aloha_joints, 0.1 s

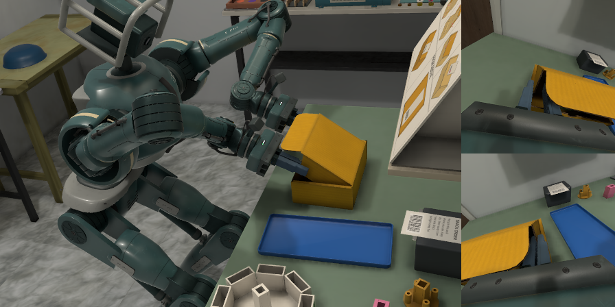R joints 124 20 -127 130 -145 80 129, 495 -79 831, 92 -1 -38, -3 -100 -5, 2. L joints 112 32 -114 134 -151 88 115, 485 96 836, 92 0 -39, 1 -100 4, 20. Torso joints 156. Base. Camera 783 -1037 1529, -37 76 -53, 93 35 -14
[1.947, 0.559, -1.990, 2.331, -2.636, 1.528, 2.000, 0.18, 2.170, 0.348, -2.219, 2.263, -2.534, 1.403, 2.255, 0.02, 0.156, 0.000, 0.000, 0.000]

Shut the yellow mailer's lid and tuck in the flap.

[1.984, 0.613, -1.964, 2.390, -2.548, 1.521, 1.950, 0.18, 2.168, 0.349, -2.220, 2.263, -2.537, 1.401, 2.257, 0.00, 0.156, 0.000, 0.000, 0.000]
